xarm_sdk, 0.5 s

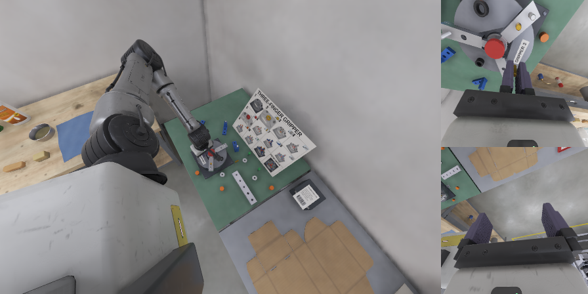R 319 -408 647, 0 0 -100, 0 -100 0, 94. L 196 356 157, 0 0 -100, -94 -33 0, 8. Base. Head 70 66. Camera 180 56 869, 14 38 -91, 94 -34 0
right.set_servo_cartesian([318.7, -407.9, 647.2, -179.9, -0.1, 0.0])
right.set_gripper_position(850)
left.set_servo_cartesian([195.6, 355.7, 156.9, 179.9, -0.2, -70.5])
left.set_gripper_position(75)
base.move(0.0, 0.0, 0.0)
head.move(70.0, 66.0)

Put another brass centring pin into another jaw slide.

right.set_servo_cartesian([318.7, -408.0, 647.3, -179.9, 0.0, 0.0])
left.set_servo_cartesian([198.2, 415.2, 117.9, 180.2, 0.0, -49.6])
left.set_gripper_position(4)
base.move(0.0, -0.1, 0.0)
